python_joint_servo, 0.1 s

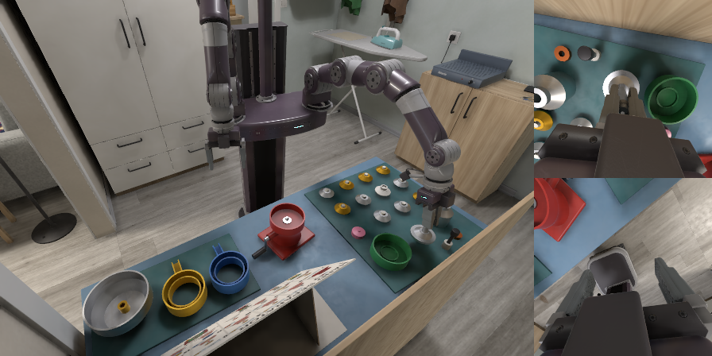R joints 12 -6 24 134 0 20 0, 310 -243 211, 14 -3 -99, -21 -98 0, 94. L joints 10 64 3 58 -1 41 3, 654 298 117, 25 6 -97, 21 -98 0, 16. Torso joints 693. Base. Camera 1025 -316 740, -74 21 -64, 29 96 -1
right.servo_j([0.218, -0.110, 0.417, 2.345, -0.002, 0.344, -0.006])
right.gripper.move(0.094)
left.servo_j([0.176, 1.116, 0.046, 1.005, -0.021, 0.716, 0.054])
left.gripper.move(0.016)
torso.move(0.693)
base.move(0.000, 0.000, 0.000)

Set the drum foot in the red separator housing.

right.servo_j([0.218, -0.109, 0.417, 2.345, -0.001, 0.343, -0.007])
left.servo_j([0.085, 0.976, 0.099, 1.155, -0.066, 0.670, 0.193])
left.gripper.move(0.010)
